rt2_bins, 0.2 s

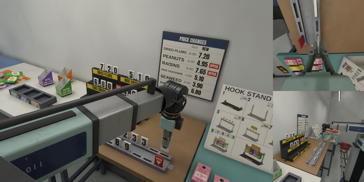R -141 -629 85, 0 0 -100, -1 -100 0, 5. Base. Camera -296 -53 612, 41 -78 -46, -87 -49 5

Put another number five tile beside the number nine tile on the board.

0 149 109 143 128 128 128 255 128 128 128
